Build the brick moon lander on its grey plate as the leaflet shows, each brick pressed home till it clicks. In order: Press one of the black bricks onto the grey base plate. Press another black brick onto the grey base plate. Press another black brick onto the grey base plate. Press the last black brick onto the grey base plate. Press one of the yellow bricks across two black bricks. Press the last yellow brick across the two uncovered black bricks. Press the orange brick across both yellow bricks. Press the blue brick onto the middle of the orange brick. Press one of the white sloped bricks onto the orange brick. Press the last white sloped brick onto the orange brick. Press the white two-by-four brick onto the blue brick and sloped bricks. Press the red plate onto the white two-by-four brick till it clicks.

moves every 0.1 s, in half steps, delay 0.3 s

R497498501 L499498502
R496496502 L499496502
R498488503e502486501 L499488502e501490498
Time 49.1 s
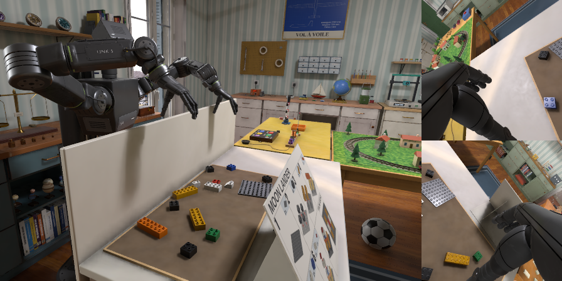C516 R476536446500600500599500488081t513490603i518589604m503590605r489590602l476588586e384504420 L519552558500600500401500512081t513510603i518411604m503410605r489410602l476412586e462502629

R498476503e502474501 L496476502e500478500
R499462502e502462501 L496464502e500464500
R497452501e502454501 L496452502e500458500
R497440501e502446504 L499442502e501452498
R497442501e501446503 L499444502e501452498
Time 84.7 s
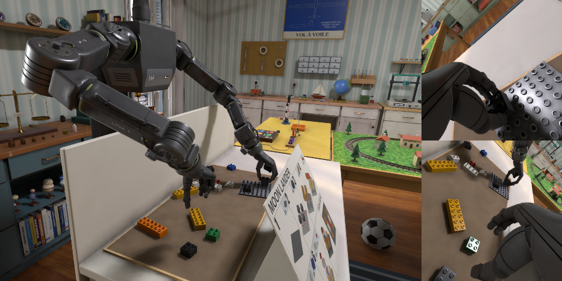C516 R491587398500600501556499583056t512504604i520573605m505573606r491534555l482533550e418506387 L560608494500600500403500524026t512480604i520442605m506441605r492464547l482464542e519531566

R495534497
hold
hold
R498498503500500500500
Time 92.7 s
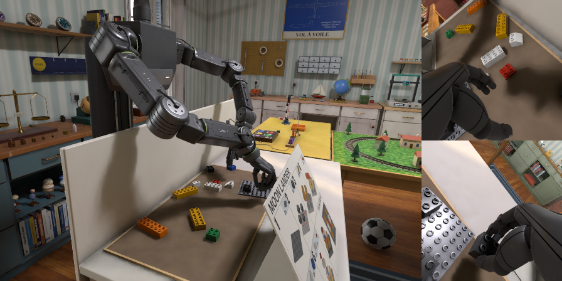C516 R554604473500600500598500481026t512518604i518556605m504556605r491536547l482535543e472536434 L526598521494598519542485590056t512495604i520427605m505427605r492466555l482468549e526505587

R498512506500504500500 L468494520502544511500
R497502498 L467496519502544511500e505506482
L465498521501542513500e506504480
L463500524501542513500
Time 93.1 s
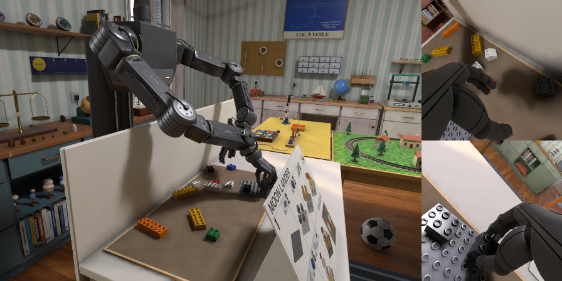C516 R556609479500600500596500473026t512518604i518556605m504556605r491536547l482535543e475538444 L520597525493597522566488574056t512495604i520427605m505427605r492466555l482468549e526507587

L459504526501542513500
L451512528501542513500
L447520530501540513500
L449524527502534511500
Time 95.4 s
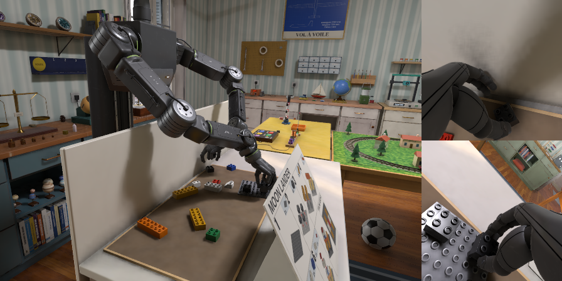C516 R556609479500600500594500467026t510518604i519555605m506556606r491536547l482535543e474539446 L503605535490596528595501532046t512490604i520431605m505431605r492466555l482468549e526513580

R499504502 L498526499t500496500i500505500m500505500
R499502502 L497524501t500496500i500505500m500505500
Rt506529490 Li500505500m500505500
R499500497 Lt500497500i500505500m500505500
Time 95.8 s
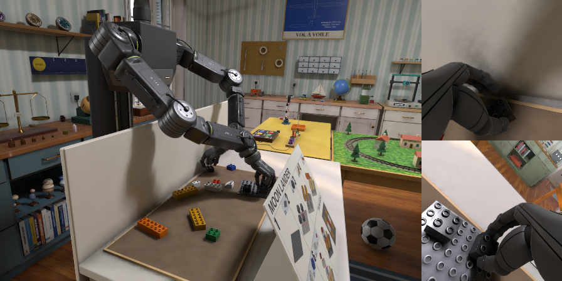C516 R556611479500600500594500465026t511518604i519555605m506556606r491536547l482535543e475539447 L503612535491595528595500531034t513485604i520438605m505438605r492466555l482468549e525517578

R498500496 Lt500496500i499502500m500502500
R495500497 L498500499t501485497i499506499m500506498r500500498l500499499
R494500498 L498502499t502475492i498511496m499510495l500500498
R494500501 Lt503473491i498513496m499512495r500500497l501500498
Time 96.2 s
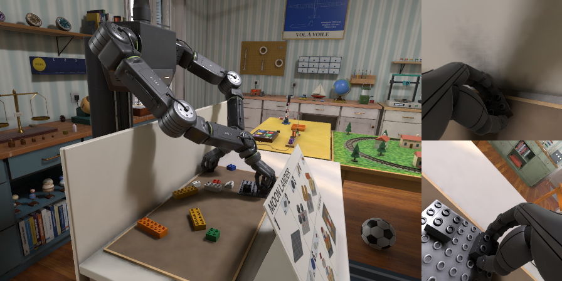C516 R556611479500600500594500466026t512517604i519555605m506556605r491536547l482535543e475539448 L503613535491595528595500531029t513483604i520442606m505442606r492466555l482468549e524519577

R496502502 Lt503472491i498515496m499514495l501500498
R497502501 Lt502473491r500500498l501499498
R498502499 L498502499r500500498l500500498
Lt502472490r500500498l500500498
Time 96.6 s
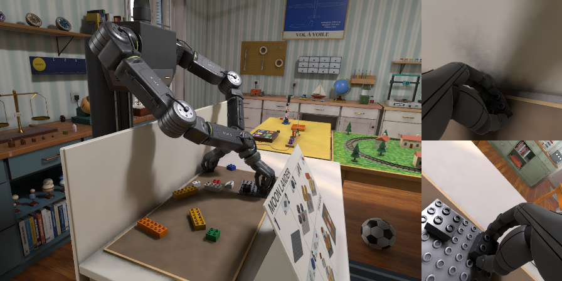C516 R556611479500600500594500466026t512518604i519555605m506556605r491536547l482535543e474540447 L503614535491595528595500531026t513481604i519442605m505442605r492466553l482467548e524519577

hold
Lr500500498l500499498
Rt506529490m498486494
Rt507533488i498483494m498484493
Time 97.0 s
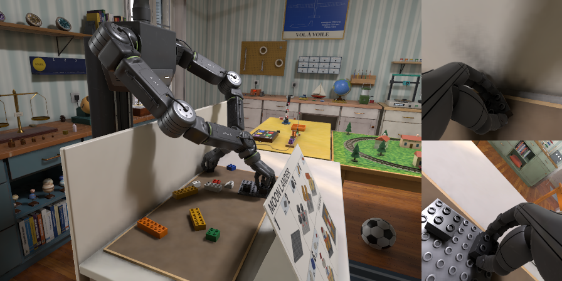C516 R556612479500600500594500466026t512518604i519555605m506556605r491536547l482535543e474540448 L503613535491595528595500531026t513481604i519442605m505443605r492466549l482466544e524519577

R500504500t507535486i498482494m498483493 Lr500499499l500499499
R498506499t507536485i498481493
R498508499
R498510499
R498512499 Lt501472490r499499499
R498512499
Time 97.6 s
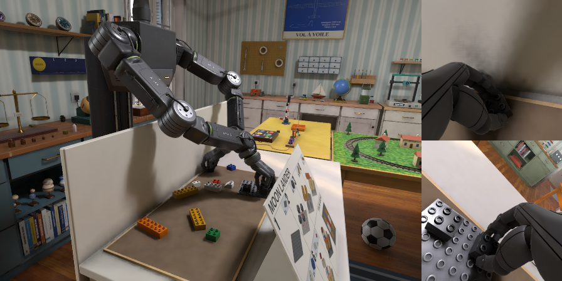C516 R556612479500600500594500466026t512518604i519555605m504556605r491536547l482535543e475540448 L503613535491596528595500531026t513481604i519443605m505443605r492465548l482465543e524519577

R498516499
R498518499
R498518499
R497518498t505536486m501483492
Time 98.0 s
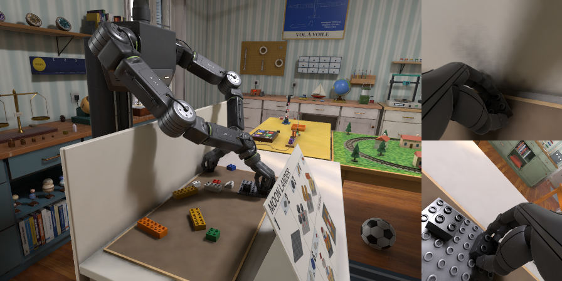C516 R556613479500600500594500466026t511517604i519555605m504556605r491536547l482535543e475540449 L503613535491596528595500531026t512481604i519443605m505443605r491465547l482465543e524519577

hold
hold
R497510498t502519495i499491497m499491497
R498504499t500501500i499500500m499500500 L500500500
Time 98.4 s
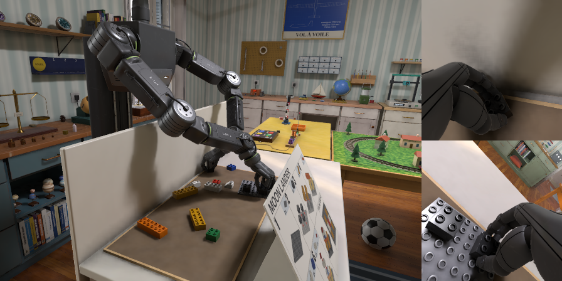C516 R556613479500600500594500466025t511517604i519555605m506555605r491536547l482535543e475540449 L503613535491596528595500531026t512481604i519443605m505443605r491465547l482465543e524519577

R498502499t500499500i500501500m499501500 L507490497
R496498500t500499500i500502500m499502500 L513474494
R496494500t500499500i500502500m499502500 L524450485500498500500
R496488500t500499500i500503500m499503500 L536436478498492499500
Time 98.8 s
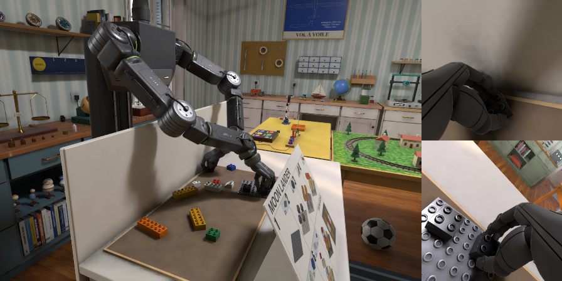C516 R556613479500600500594500466028t511515604i519555605m506556605r491536547l482535543e475540449 L503613535491595528595500531026t512481604i519442606m505442605r491465547l482465543e524519577

R496476500t501495499i500508500m500508500r500499503l500499502e506488487 L548446466498480499500e512470500
R497460498t502491500i500514500m500513500l501498503 L554466456497470498500e507482493
R494432498500494500500t502491500i501514500m501513500r500499506l501498505 L555484452497462498500e504496486
R488412497500488500500t501495500l500499502 L553494451497460498500
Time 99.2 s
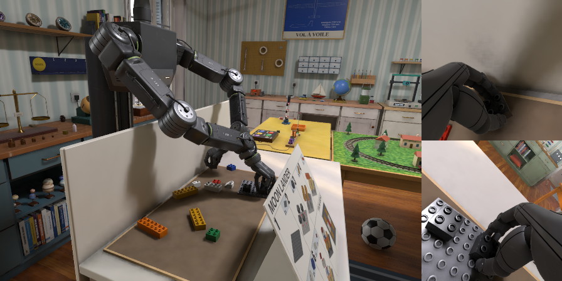C516 R556612479500600500594500465033t511513604i519558605m504559605r491536547l482535543e475539447 L508605532491596527594500534026t511481604i519442606m505442605r491465547l482465543e526513579

R476408497501476498500t500498500l500500501 L550498451498458499500
R465418495501466498500i500501500r500500502l500500501 L550498451498458499500
R457438494501458498500l501499502 L550498451498458499500
R456456495501456498500 L550500451498458499500
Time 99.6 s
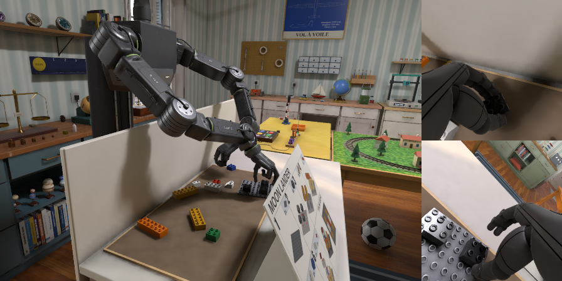C516 R555599479500600500595500470056t513505604i520573605m505573605r491534553l482533547e474536437 L518602523485596523584500555026t511481604i519442606m505442605r491465547l482465543e526513576

R456470495501454498500t500501500r500500501l501500502 L550500451498458499500
R456480495501454498500 L550500451500458500500e501512469
R456486495501454498500l500501501 L551500454500460500500e503508466
R456490495501456498500 L552502452502460501500
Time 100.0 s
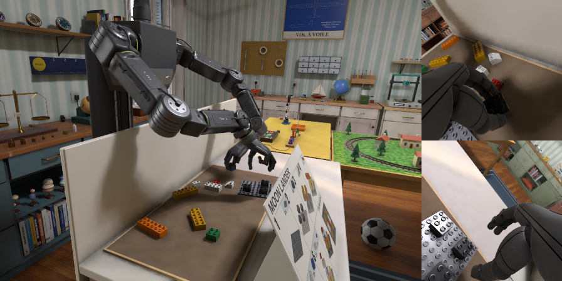C516 R547588478502600501600498498057t512504604i520574605m505574605r491534555l482532549e469533425 L529602513479596517564500577026t511481604i519443606m505442605r491465547l482465543e526516573

R457494494501456498500 L549510453502460501500
R457496494501456498500e486468458 L545522455502462501500
R456498495500454500500 L534530465502470501500
R457498496501454498500 L521532478502480501500
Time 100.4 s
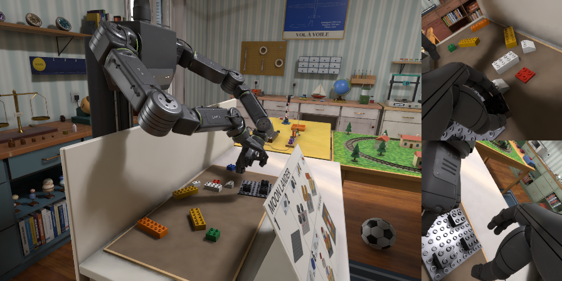C516 R540586478503600501597497523056t512505604i520574605m505574605r491534555l482533550e465529416 L537602505475596513545500589026t511481604i519443606m505442605r491465547l482465543e526518566

R457500496501456498500 L509522489
R457500496501456498500
R457498496499456497500
R457498496499456497500
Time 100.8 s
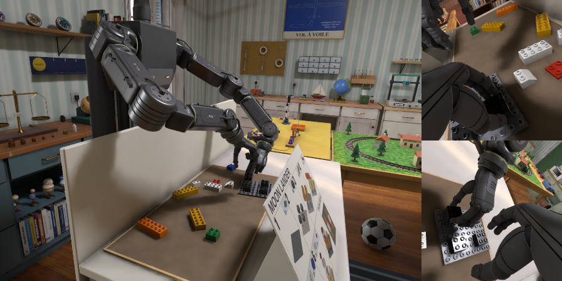C516 R533586477504600502587496549056t512505604i520574605m505574605r491534555l482533550e462523409 L544607499471595509529500596026t511481604i519443606m505442605r491465547l482465543e524523559

R456500495499456497500
R457500494499456497500
R457500496499456497500 Lt504472490
R457498496499456497500
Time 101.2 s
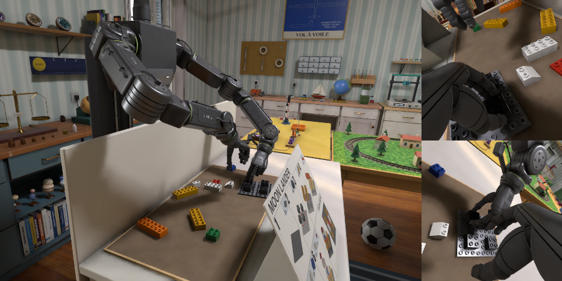C516 R525586476505600503570494571056t512505604i520574605m505574605r491534555l482533550e461517404 L544608499471595509528500596026t511481604i519443606m505442605r491465547l482465543e523523559

R457498496498456499500
R457498496498454499500
R456498498499454497500
R456500498499454497500
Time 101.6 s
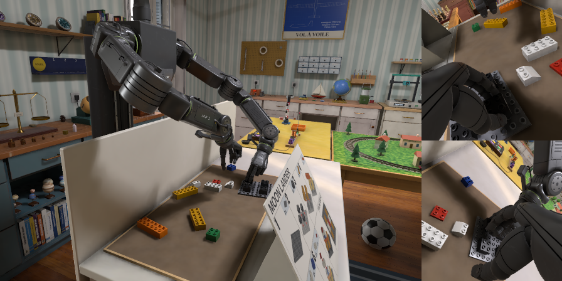C516 R517586475506600504548493588056t512505604i520574605m505574605r491534555l482533550e462510401 L544608499472595509528500596026t512481604i519442606m505442605r491465547l482465543e523523559

R456500498498456496500
R456500498498456496500
R456500498498456496500
R456500498498454496500
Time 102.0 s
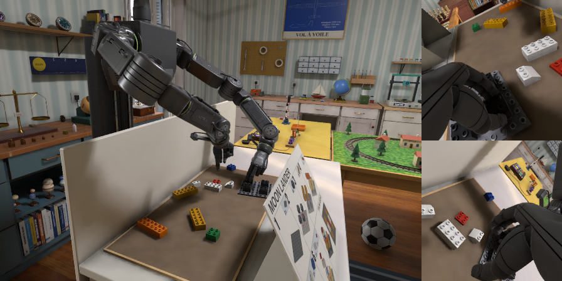C516 R510586474506600505521494598056t512505604i520574605m505574605r491534555l482533550e461509400 L544608499472595509528500596026t512481604i519442606m505442605r491465547l482465543e523523559

R454504497498454496500e500502500
R454508497498456496500
R452512498498456496500
R451516499498456496500 L499498502
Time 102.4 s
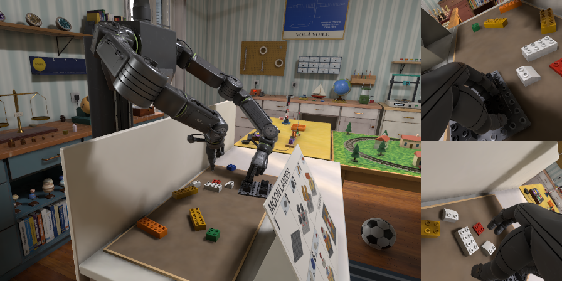C516 R501586473508600506489495599056t512505604i520574605m505574605r491534555l482533550e459509399 L544608499472595509528500596026t512481604i519442606m505442605r491465547l482465543e523523559

R448524500498456496500
R447532502498456496500
R442546506498458496500
R441556507497462498500e510526518
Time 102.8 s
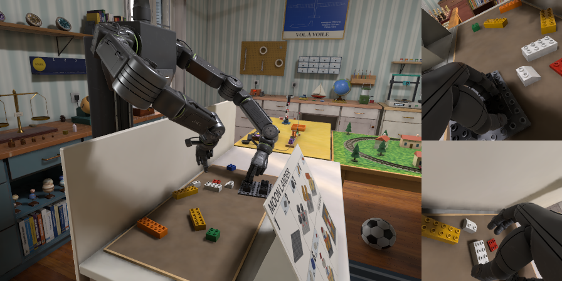C516 R494589473509599507465496594056t512505604i520574605m505574605r491534555l482533550e459511399 L544608499472595509528499596026t512481604i519442606m505442605r491465547l482465543e524523559

R450556508497472498500e510524518
R464546508497482498500
R480526506
hold
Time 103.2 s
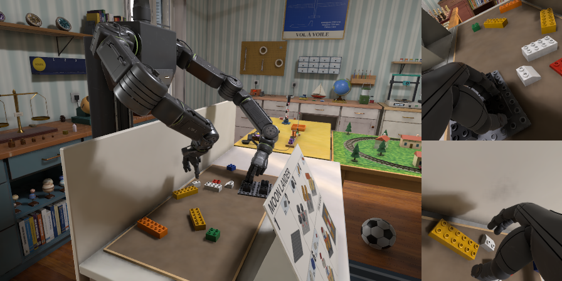C516 R483599474509599508441499581056t512505604i520574605m505574605r491534555l482533550e460515402 L544608499472595509528499596026t512481604i519442606m505442605r491465547l482465543e524523559

hold
hold
hold
hold
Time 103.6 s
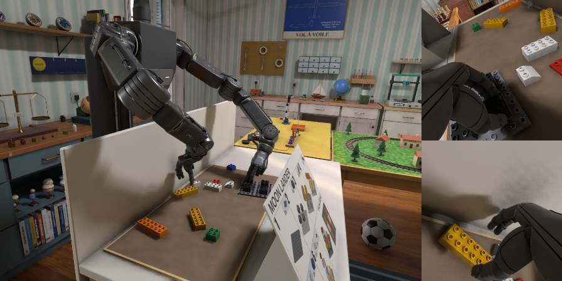C516 R480602474509599507438500579056t512505604i520574605m505574605r491534555l482533550e460517403 L544608499472595509528500596026t512481604i519442606m505442605r491465547l482465543e524523559

R499500502
L498498503
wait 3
R498510503t500504500i500497500m500497500 L498504499498498499500
R498520503t500506500i500495500m500495500 L497510498
R495530504t500506500i500495500 L497512498500498500500
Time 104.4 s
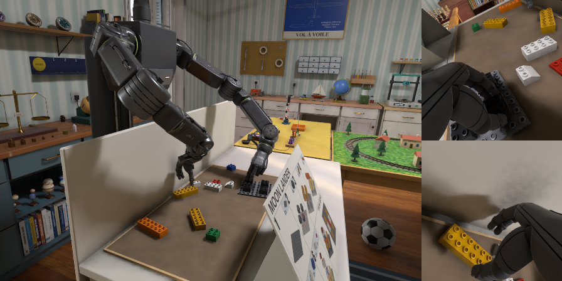C516 R480602474509599507438500579056t512505604i520574605m505574605r491534555l482533550e461517403 L544608499472595509528500596026t512481604i519442606m505442605r491465547l482465543e524523559

R496534502t500505500i500495500m500495500 L497510501
R496534502500498500500t500504500i500495500m500495500 L500506500
R497532501t500504500i500495500m500495500 L500504500
R496528502t500504500i500495500m500496500
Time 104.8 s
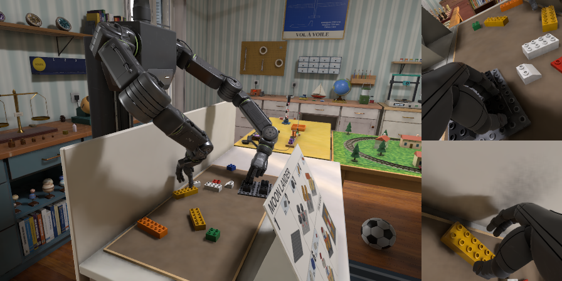C516 R480608475509599507438500579043t512512604i520567605m505568605r491534555l482533550e461520405 L544611499471595508527500596026t512481604i519442606m505442605r491465547l482465543e523525558

R497522501t500504500i500495500m500496500 L496500500
R499514502t500503500i500495500m500496500 L494500501
Rt500504500i500495500m500496500 L495500504
Ri500495500m500496500 L497500505t502472490m500513495
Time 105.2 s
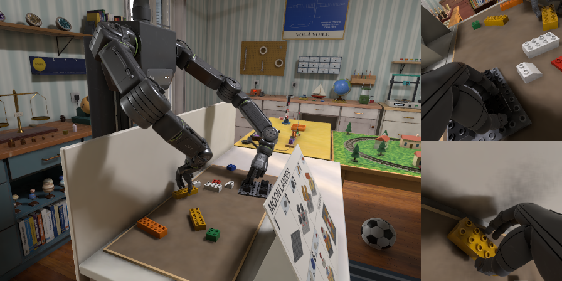C516 R480613475509599507437500578034t512516604i520562605m505563605r491534555l482533550e460524407 L544611499471595508527500596026t513481604i519442606m505442605r491465547l482465543e522525557

R498500499t500499500i500501500m500496500 L498502506
Rt500504500i500497500m500499500
R498502499t501516497i499492498m500495498r500500499l500500498 L498502499
Rt503526492i498487496m500490496r500500498 L498502499
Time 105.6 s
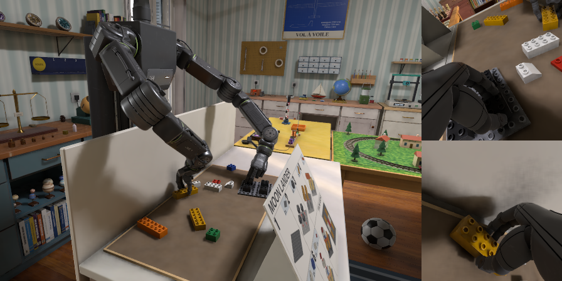C516 R480614475509599507437500578030t512516604i520559606m505559605r491534555l482533550e460524408 L544611499472596508527500596026t512481604i519442606m505442605r491465547l482465543e522525557

Rt503528490i498486495m499488495l501500498
Rt503528490i498485495m499487495r500500498l501501498
R499500502r500500498
Rr500500498l500500498
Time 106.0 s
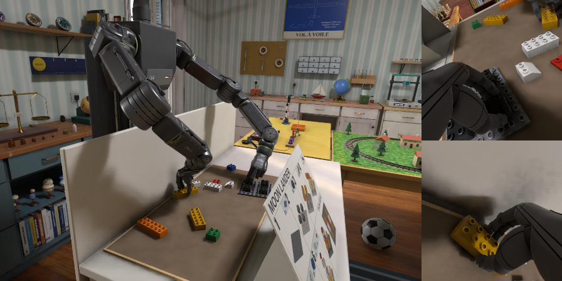C516 R480614475509599507437500578026t512519604i520558605m505558605r491534553l482534547e460524408 L544611499472595508527500596026t512481604i519442606m505442605r491465547l482465543e522525557

Rr500500498l500500498
L497496501
Rr500500498l500500498 L497492501
L497492501500496500500
Rr500501498l500501498 L497494501500494500500
L497498501500494500500
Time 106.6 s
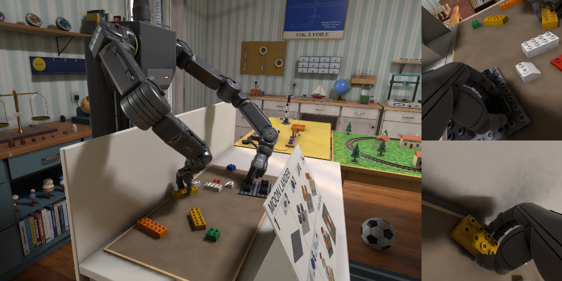C516 R480614475509599507437500578026t512520604i520558605m505558605r491534550l482534545e460524408 L544611499472595509527500596026t512481604i519442606m505442605r491465547l482465543e522525557

L497504501
Rr500501499 L500504500
L500502500
L498500499
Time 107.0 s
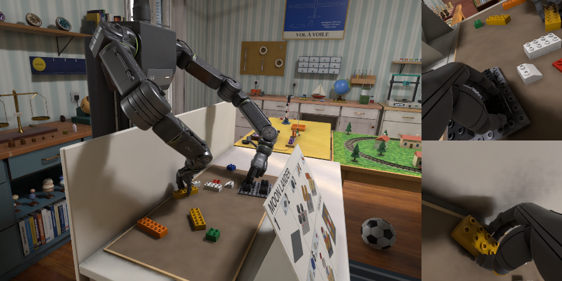C516 R480614475509599507437500578026t512520604i520558605m505558605r492535548l482535543e460524408 L544611499471595508524499597026t512481604i519442606m505442605r491465547l482465543e522525559

L497500498
L496500500
L493500503
L497500505
L498502506
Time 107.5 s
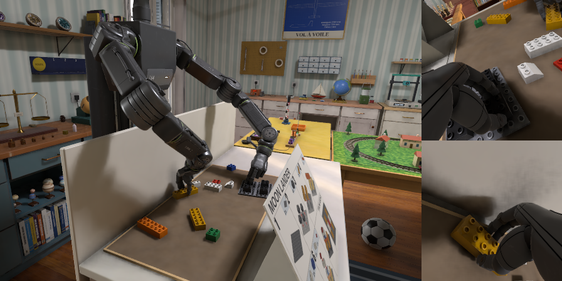C516 R480614475509599507437500578026t512520604i520558605m505558605r492536548l482535543e460524408 L544611498471595508524499597026t512481604i519443606m505442605r491465547l482465543e522525558

L501502503
L497504501
hold
hold
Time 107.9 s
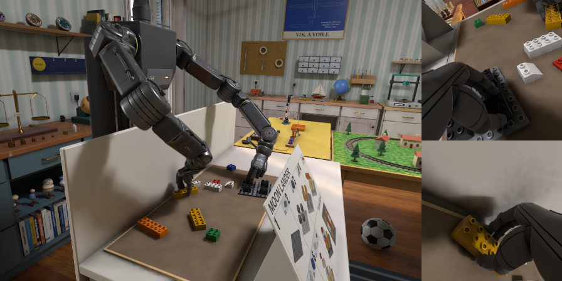C516 R480614475509599507437500578026t512520604i520558605m505558605r492536548l482535543e460524408 L544611499471595508524500597026t512481604i519442606m505442605r491465547l482465543e522525558

hold
L497496501
L497492501
hold
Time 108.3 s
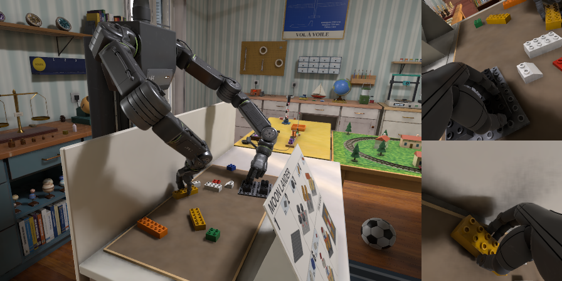C516 R480614475509599507437500578026t512520604i520558605m505558605r492536548l482535543e460524408 L544611499471595508524500597026t512481604i519442606m505442605r491465547l482465543e522526558

hold
L499498502
L500502500
L500504500
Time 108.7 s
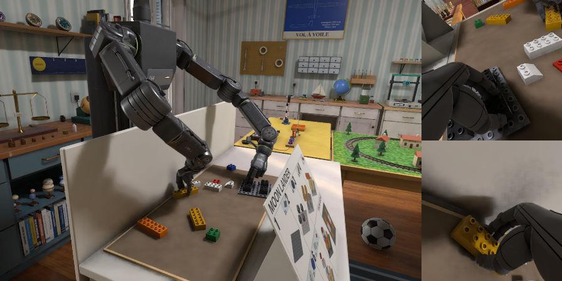C516 R480614475509599507437500578026t512520604i520558605m505558605r492536548l482535543e460524408 L544611499471595508524499597026t512481604i519442606m505442605r491465547l482465543e522525559

hold
L498500499
L497500498
L496500500
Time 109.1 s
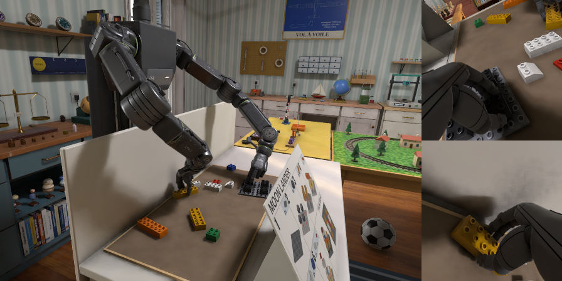C516 R480614475509599507437500578026t512520604i520558605m505558605r492536548l482535543e460524408 L544611499471595508524499597026t512481604i519442606m505442605r491465547l482465543e522526558

L493500503
L497500505
L498502506
L498502503
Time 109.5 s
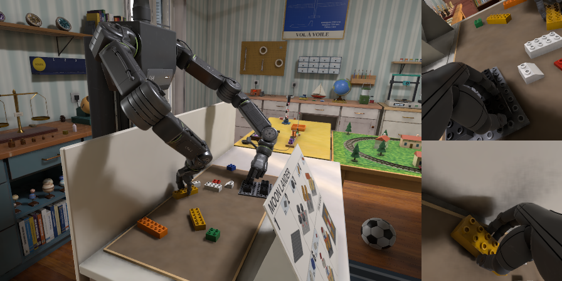C516 R480614475509599507437500578026t512520604i520558605m505558605r492536548l482535543e460524408 L544611498471595508524499597026t512481604i519442606m505442605r491465547l482465543e522526558

L497502501
hold
hold
L497498501
L497492501e506492499
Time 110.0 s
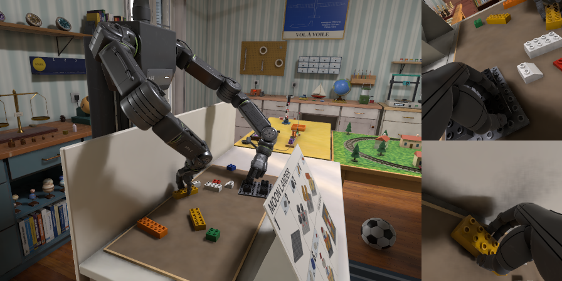C516 R480614475509599507437500578026t512520604i520558605m505558605r492536548l482535543e460524408 L544611499471595508524500597026t512481604i519442606m505442605r491465547l482465543e522526558

L498492499e504490498
L498492499498502499500
L498498499
L497504501
L500504500
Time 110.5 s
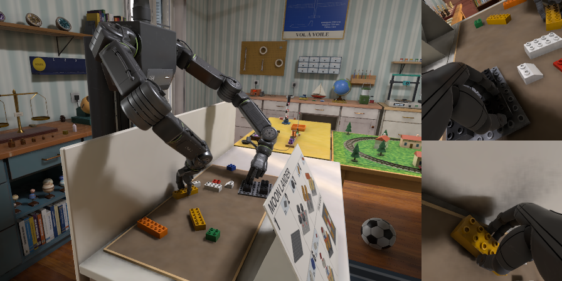C516 R480614475509599507437500578026t512520604i520558605m505558605r492536548l482535543e460524408 L544611498471595508524499597026t512481604i519442606m505442605r491465547l482465543e523524558

L500502500
L498500499
L496500500t504473490i499514495
L494500501
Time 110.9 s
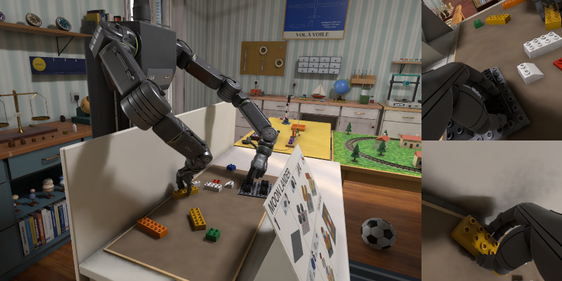C516 R480614475509599507437500578026t512520604i520558605m505558605r492536548l482535543e460524408 L544611498472596507525500597026t512481604i519442606m505442605r491465547l482465543e522525557

L495500504
L497500505
L498500506
L501502503
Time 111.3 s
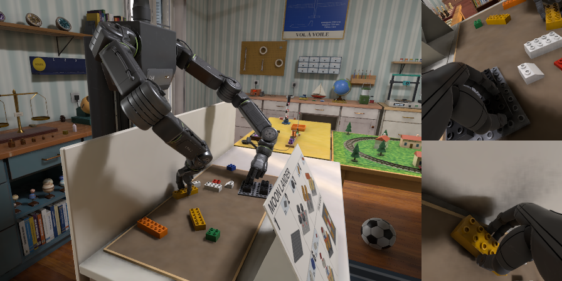C516 R480614475509599507437500578026t512520604i520558605m505558605r492536548l482535543e460524408 L544611498472596507525500597026t512481604i520442605m505442605r491465547l482465543e522525558

L500502500
L498502499
hold
hold
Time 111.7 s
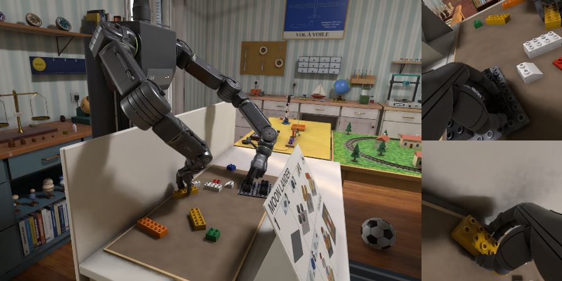C516 R480614475509599507437500578026t512520604i520558605m505558605r492536548l482535543e460524408 L544611498472596507525500597026t513481604i520442605m506442605r491465547l482465543e522525557

L497496501
L497492501
L497492501500496500500
hold
L497500501500496500500
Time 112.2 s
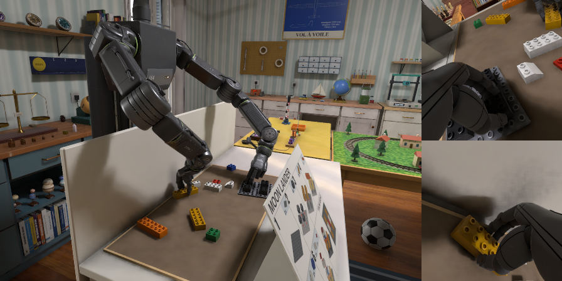C516 R480614475509599507437500578026t512520604i520558605m505558605r492536548l482535543e460524408 L544611498472596507525500597026t513481604i520442605m506442605r491465547l482465543e522525558

L498504499
L500504500
L500502500
L498500499
